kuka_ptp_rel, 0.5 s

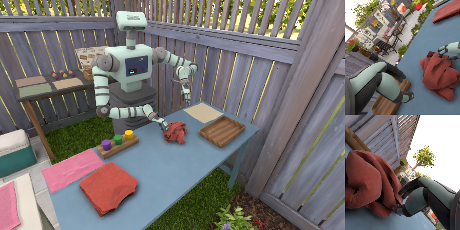R joints 29 24 -68 99 -19 -79 110, 458 -32 51, 57 5 -82, 81 8 58, 26, tips 13 20 104, 18 59 105, 3 58 105. L joints 49 58 -45 126 73 -91 78, 449 155 222, 0 -1 -100, -94 34 0, 35, tips 13 -15 104, 18 -63 105, 4 -63 105. Torso joints 288. Base. Camera 1176 -657 775, -61 59 -53, 67 74 4

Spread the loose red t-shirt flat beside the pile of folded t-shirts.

R: GRIP(11.8)
R: SET_thumb({thumb_x 0.2, thumb_y 3.5, thumb_z 0.0})
R: SET_index({index_x 0.0, index_y -5.1, index_z 0.1})
R: SET_middle({middle_x 0.0, middle_y -7.0, middle_z 0.1})
L: GRIP(35.8)
